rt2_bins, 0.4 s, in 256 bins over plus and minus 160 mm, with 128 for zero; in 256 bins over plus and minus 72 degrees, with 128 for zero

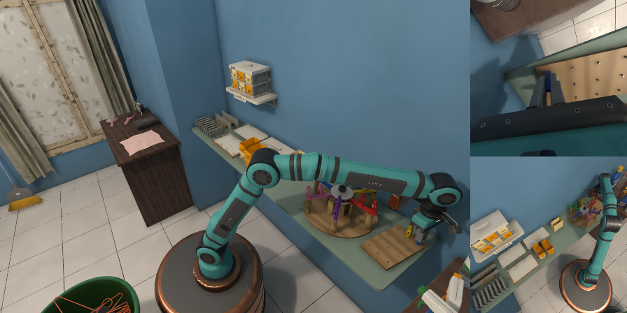R 901 -72 902, 0 0 -100, -82 -58 0, 9. Base. Camera 455 -783 1718, -22 81 -55, 98 19 -11

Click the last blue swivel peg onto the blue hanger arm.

0 126 128 177 128 128 128 255 128 128 128
